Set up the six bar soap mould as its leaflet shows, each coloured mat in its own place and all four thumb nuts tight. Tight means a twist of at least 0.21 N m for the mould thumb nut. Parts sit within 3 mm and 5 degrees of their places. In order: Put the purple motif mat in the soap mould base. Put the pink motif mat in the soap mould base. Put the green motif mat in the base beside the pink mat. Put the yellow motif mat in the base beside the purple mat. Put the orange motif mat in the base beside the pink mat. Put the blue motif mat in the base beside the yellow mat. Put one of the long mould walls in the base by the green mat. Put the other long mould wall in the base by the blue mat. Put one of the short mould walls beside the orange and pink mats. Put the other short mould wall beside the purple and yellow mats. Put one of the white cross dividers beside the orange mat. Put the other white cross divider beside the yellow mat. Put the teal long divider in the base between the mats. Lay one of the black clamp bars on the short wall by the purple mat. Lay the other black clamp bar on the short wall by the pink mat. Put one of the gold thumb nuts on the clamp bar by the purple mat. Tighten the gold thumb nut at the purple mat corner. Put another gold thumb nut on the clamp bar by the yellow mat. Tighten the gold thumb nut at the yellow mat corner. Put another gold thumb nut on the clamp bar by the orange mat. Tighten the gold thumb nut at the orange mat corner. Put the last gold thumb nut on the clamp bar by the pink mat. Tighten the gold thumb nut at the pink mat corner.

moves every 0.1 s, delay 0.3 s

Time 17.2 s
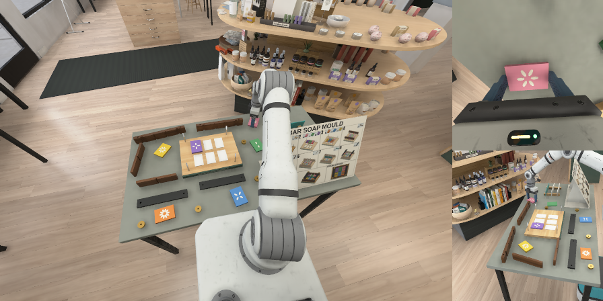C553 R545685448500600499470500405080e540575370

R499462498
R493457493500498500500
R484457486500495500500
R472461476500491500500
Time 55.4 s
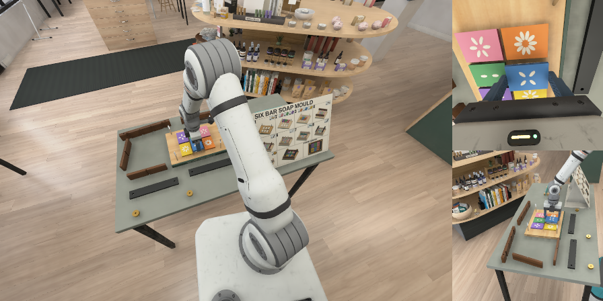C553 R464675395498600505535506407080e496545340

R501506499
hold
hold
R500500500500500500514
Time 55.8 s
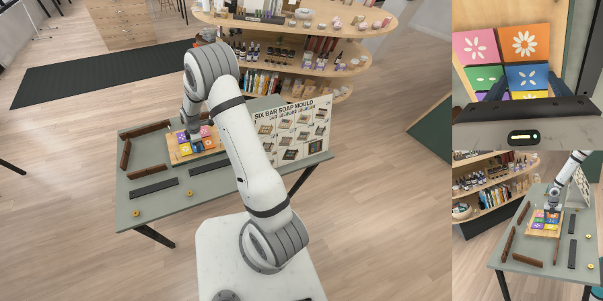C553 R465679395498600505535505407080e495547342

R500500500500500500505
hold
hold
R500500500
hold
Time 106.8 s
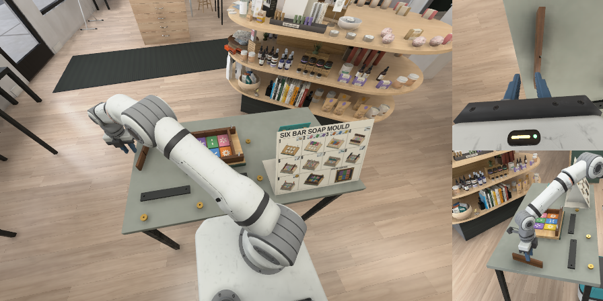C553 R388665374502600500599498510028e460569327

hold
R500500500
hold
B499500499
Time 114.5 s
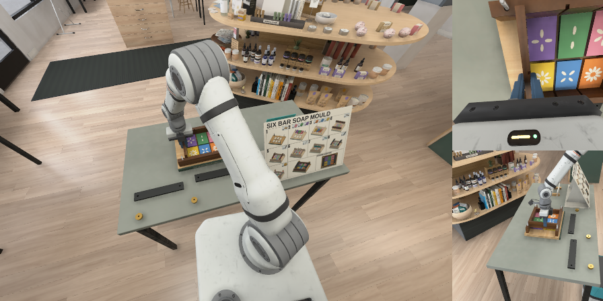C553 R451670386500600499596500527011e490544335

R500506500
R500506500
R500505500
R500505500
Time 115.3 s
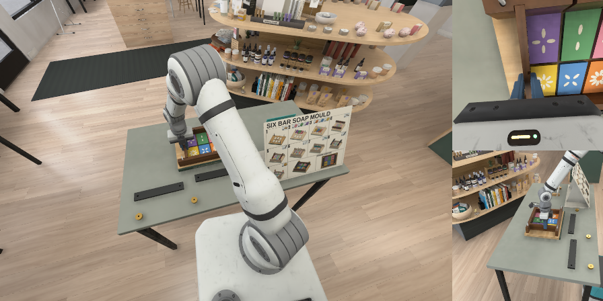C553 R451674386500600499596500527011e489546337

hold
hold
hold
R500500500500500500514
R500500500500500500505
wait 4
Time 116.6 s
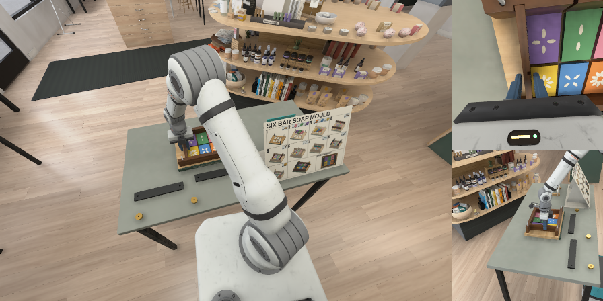C553 R451675386500600499596500527017e488547337

R500493500
R500486500
R501478500
R504475500500501500505
R512481504500504500500
R523491507500508500500
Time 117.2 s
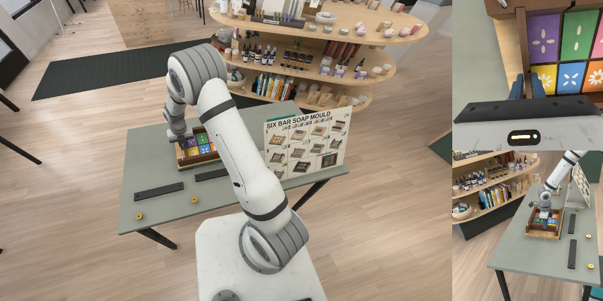C553 R451672386500600499596500527016e489545336

R538498513500513500500
R549500517500517500497
R556499520500519500500
R559499521500520499500
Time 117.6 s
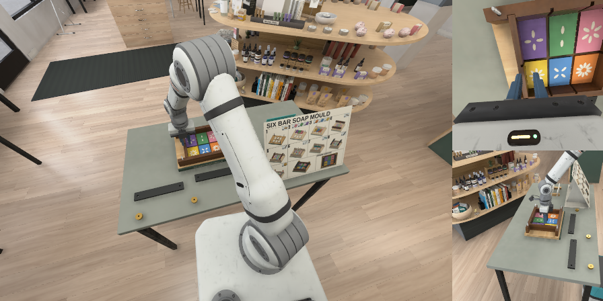C553 R454665387500600500597500524021e494541334

R560500521500520499500
R559501521500520500500
R559500521500521500500
R559500521500521499500
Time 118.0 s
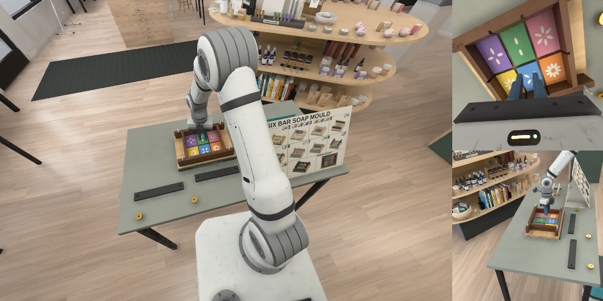C553 R477664396500600500600500496018e505538338

R559500520500520499500
R559500520500520500500
R560499521500521500500
R560499521500521499500
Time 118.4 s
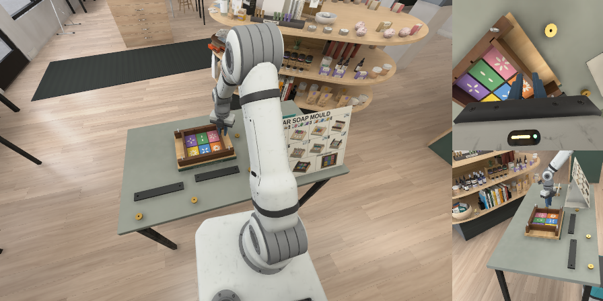C553 R501665405500600499594500467018e517539342

R559500521500520499500
R559500521500520499500
R559500521501520500500
R559500520501520500500
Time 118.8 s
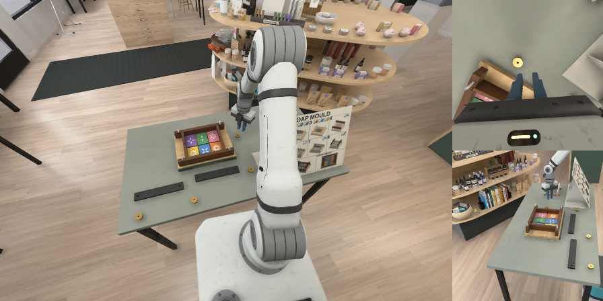C553 R526664413500600499580500441018e530541347

R559500521500521499500
R559500521500521499500
R558500521500520499500
R556500519500519500500
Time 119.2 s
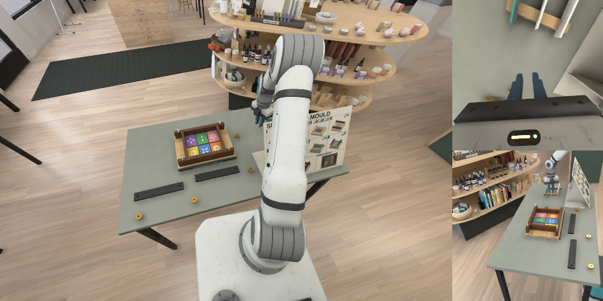C553 R550665422499600499560500420018e543546352

R547500516500516500500
R535501512501512499500
R520502507501507499500
R509504503
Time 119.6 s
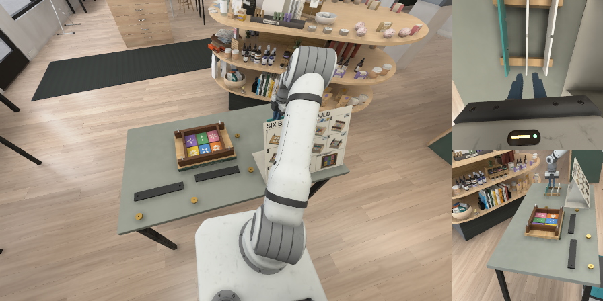C553 R574665431499600499535499406018e555555356

R503504501500501500500
hold
hold
hold
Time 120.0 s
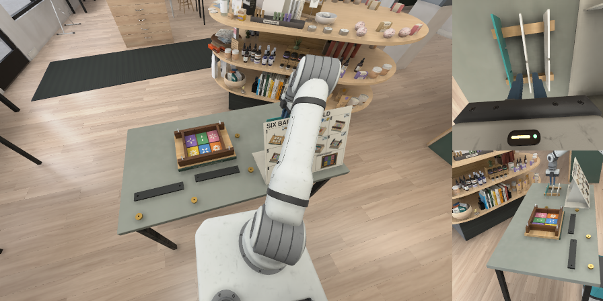C553 R584666434500600499523499403018e560560358

R500505500500498500500
R500512500500497500500
R500522500500497500500
R500528499
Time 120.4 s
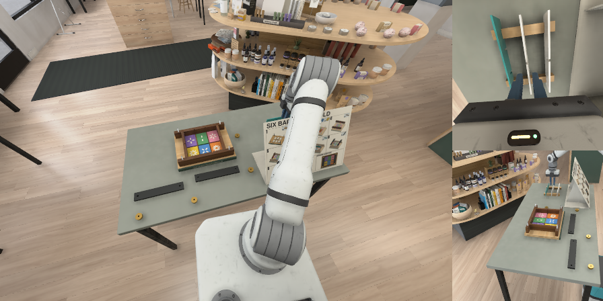C553 R584666435500600499523499403018e560560359

R500525499500499500500
R500517499
R501508500
R500503500
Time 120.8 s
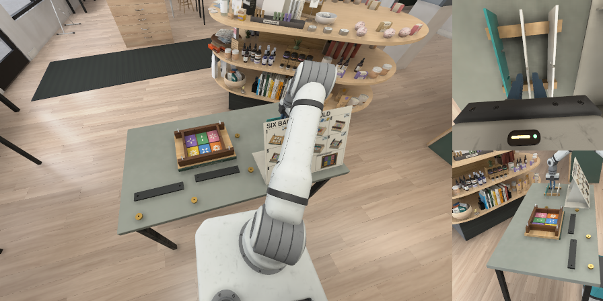C553 R584676434500600499526499404018e561564361

hold
R500499500501500500482
hold
hold
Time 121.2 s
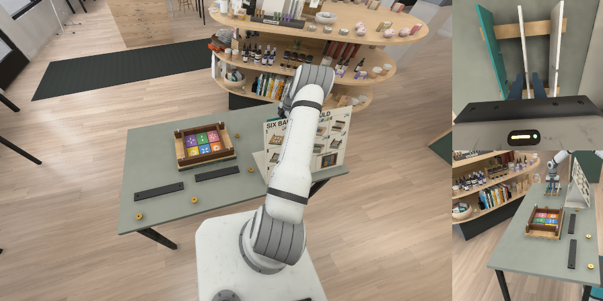C553 R584679434500600499527499404018e561567362

hold
hold
hold
hold
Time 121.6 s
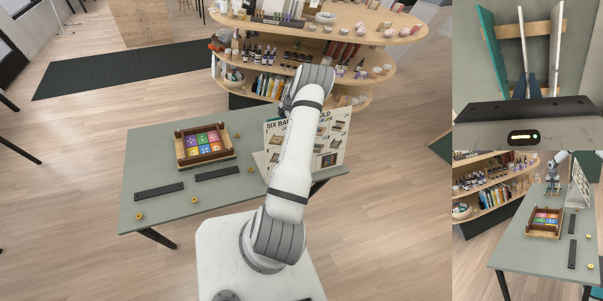C553 R584679434500600500527500404007e561566362

hold
R500494500
R500486500
R499473499500499500500
R497464498
R491459493500495500500
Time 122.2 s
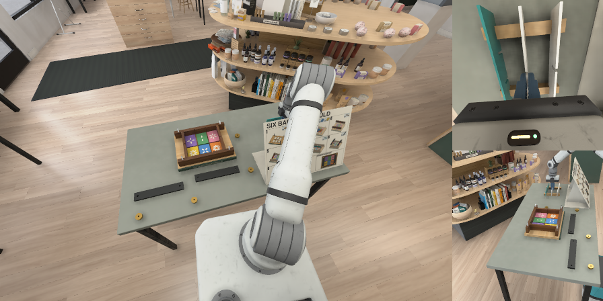C553 R584677434500600500527500404003e561566362

R483460487499491500500
R470463478499485500500
R459469472500481500500
R452480468500477500500
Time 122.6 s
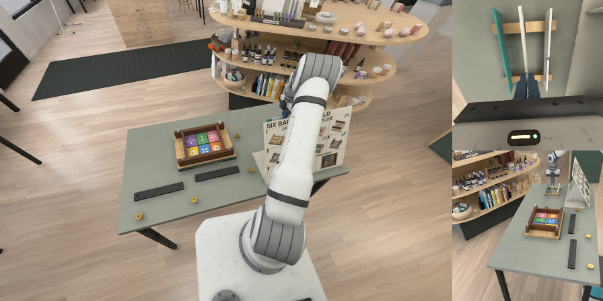C553 R582663432500600500531500405003e559558357

R449491468499476500500
R447498470499475500500
R445499471500475500500
R444499473500475500500
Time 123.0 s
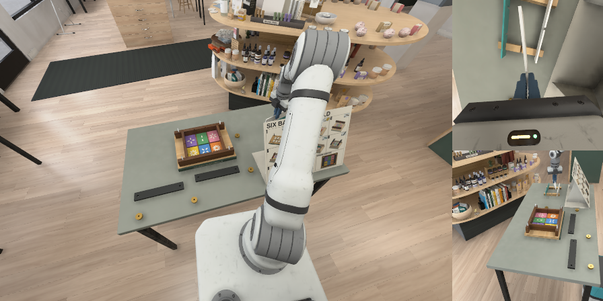C553 R568653423500600500553500415003e550542347

R444500475499476500500
R443501478499476501500
R442500480500475501500
R441499482500475501500
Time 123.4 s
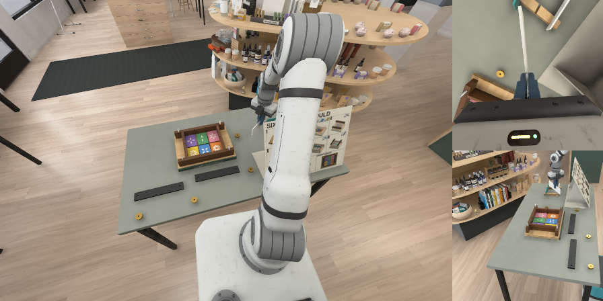C553 R543652409501600500582499443003e539534339

R441499484500476500500
R440500486499476500500
R440501488499475500500
R441504491500476501500
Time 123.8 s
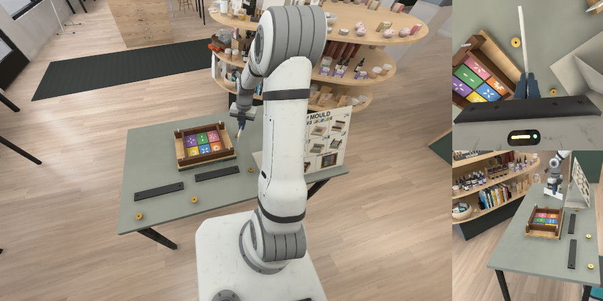C553 R519652401500600500597500475003e529530334

R444508493500477501500
R453516495500481501500
R464523497500486500500
R479521499500492500500
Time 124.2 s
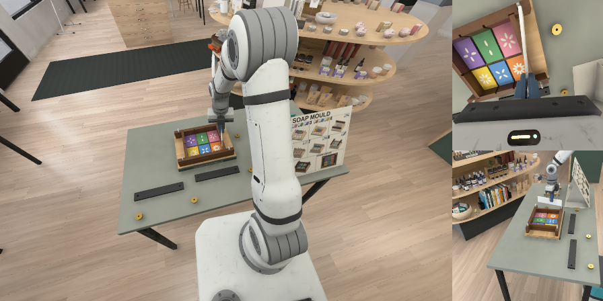C553 R494653396501600500600499509003e517530332

R491514500500496501500
R499506500
hold
R500500500
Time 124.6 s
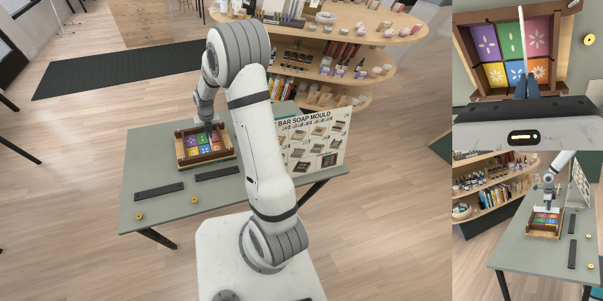C553 R482661395501600499596499526003e508535335

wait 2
R500501500
R500502500
R500504500
R500505500
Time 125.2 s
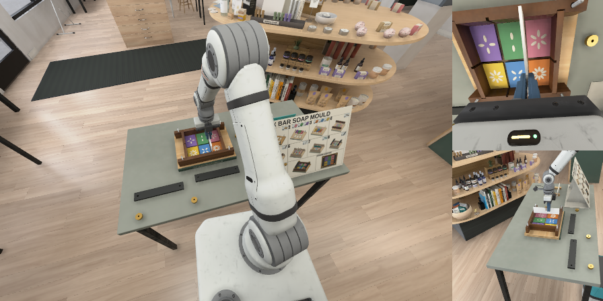C553 R481662395500600499596500527003e508536336

R500506500
R500506500
R500506500
R500505500
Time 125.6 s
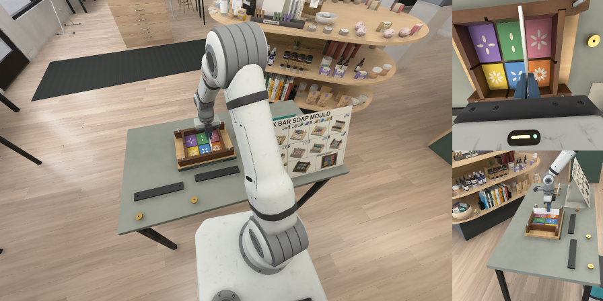C553 R481664395500600499596500527003e507537337

R500505500
R500506500
R500506500
R500506500
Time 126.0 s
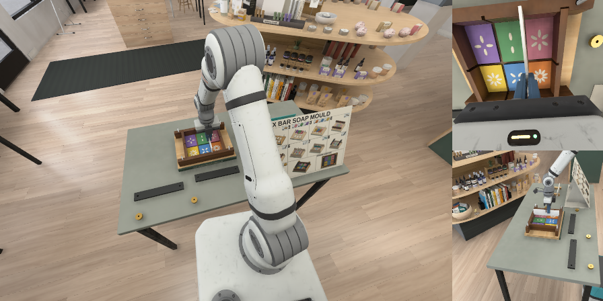C553 R481666395500600499596500527003e507538338

R500505500
R500505500
R500505500
R500506500
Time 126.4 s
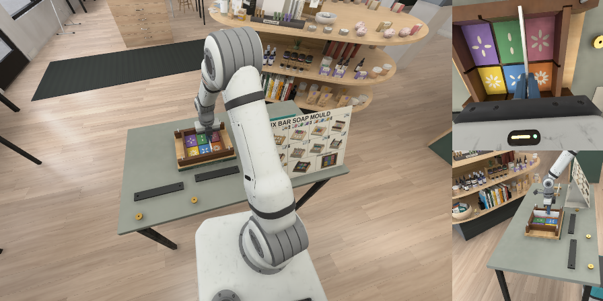C553 R481669395500600499596500527003e506540340

R500506499
R500506499
R500506500
R500506500
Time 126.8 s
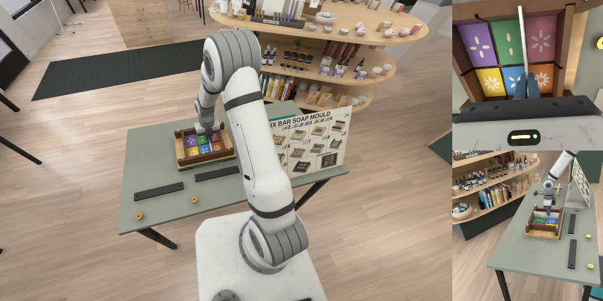C553 R481671395500600499596500527003e506541341

R500508500
R500509500
hold
R500500499
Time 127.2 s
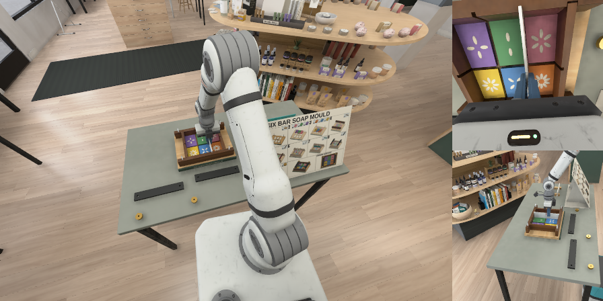C553 R481673395500600500596500527003e505542342

hold
R500500500
hold
hold
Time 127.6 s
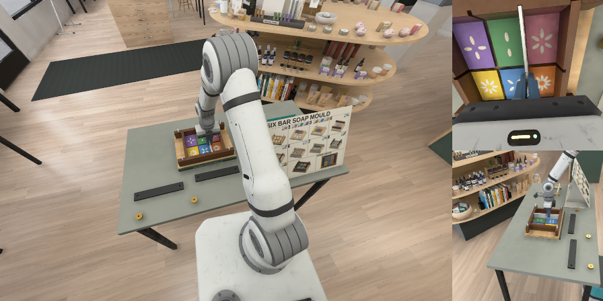C553 R481675395500600499596500527003e505543343

hold
R500500500500500500514
R500500500500500500506
hold
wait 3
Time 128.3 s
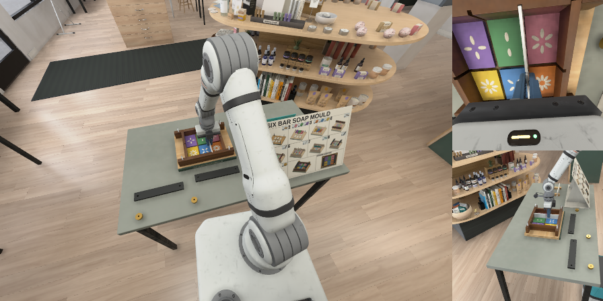C553 R481675395500600499596500527008e505543343

R500492500
R500484500
R501476500
R503475500500501500510
R511482503500505500500
R522492506500510500500
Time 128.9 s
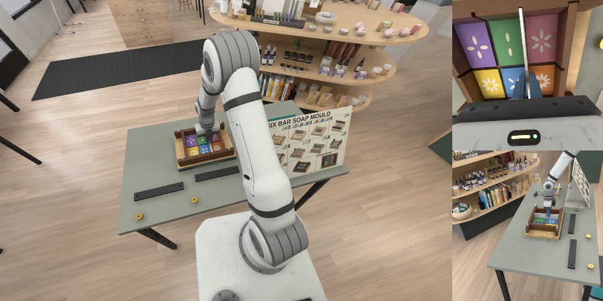C553 R481672395500600499596500527008e506541341

R538498510500516500500
R552499513500522500500
R561500514500526500500
R563500515500527499500
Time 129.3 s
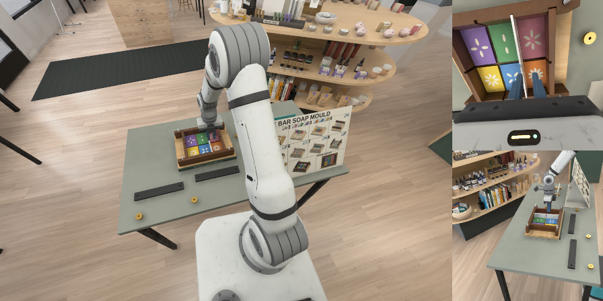C553 R486664396500600499598500521018e510537338

R564500516500527499500
R564500516500527499500
R565500516500528500500
R564500516500528500500
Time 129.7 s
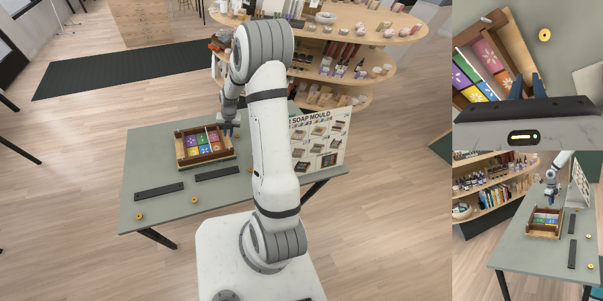C553 R509664402500600499599500486018e521536341

R564500516500528499500
R564500516500527499500
R564499516500527499500
R564499515501527500500
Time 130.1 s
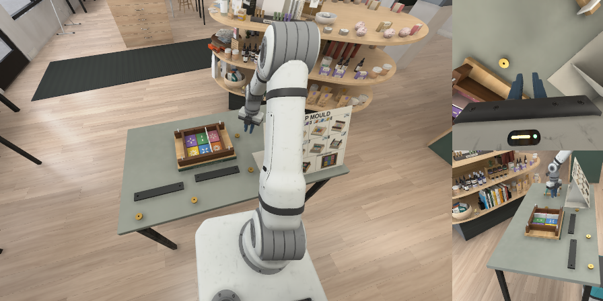C553 R535664409499600499586500449018e535538345

R563500515501527499500
R561500515500526499500
R552500513500522499500
R540501510500517500500
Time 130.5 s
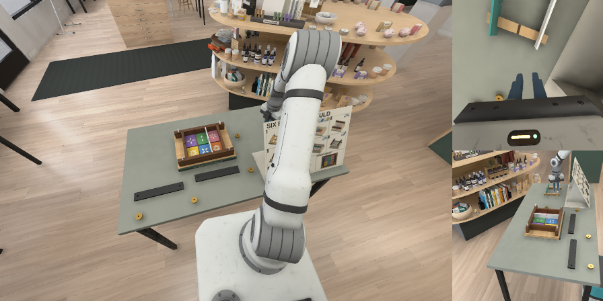C553 R558664415500600499564499423018e548543348

R524503506500511500500
R511504503
R503504501
R500501500501500499500
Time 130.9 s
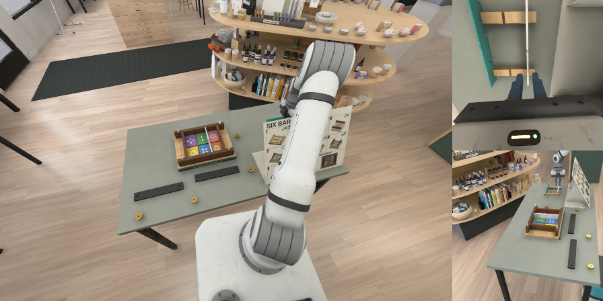C553 R583665421500600499531499405018e559550351

hold
hold
R502505501
R504513501
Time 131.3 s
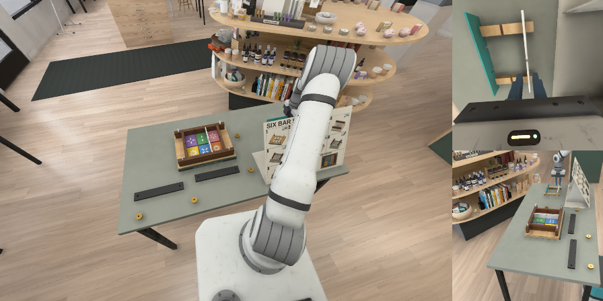C553 R586666422500600499527499404018e561551352

R505523501
R504528500
R502525500
R500518500
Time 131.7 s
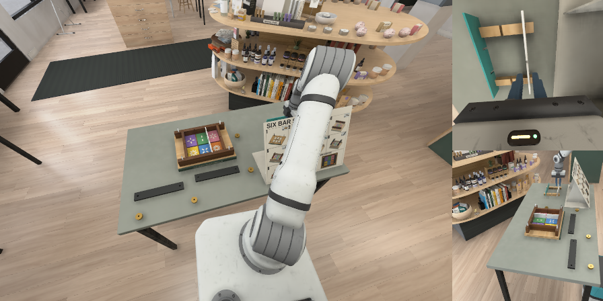C553 R587668422500600500527500404018e562553353

R500509500500500500500
hold
hold
R500499500500500500482
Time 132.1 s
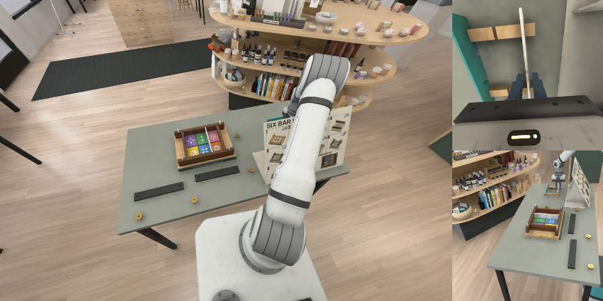C553 R588677422500600499527499404018e563558356

hold
hold
hold
hold
hold
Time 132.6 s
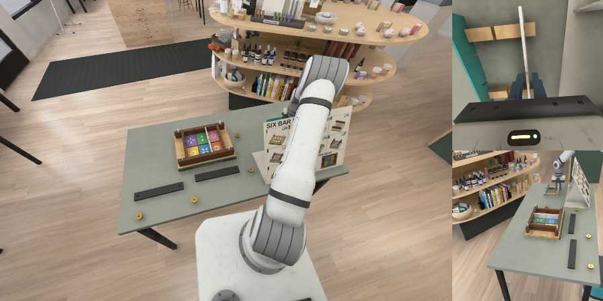C553 R588679422500600499527499404014e563559357

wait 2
R500493500
R499485500
R499473499
R497465498500499500500
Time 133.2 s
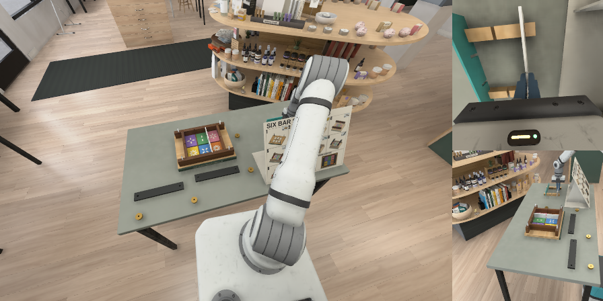C553 R588679422500600499527499404003e563559357

R489460497500496500500
R478460494500492500500
R464463491500487500500
R452469488499482500500
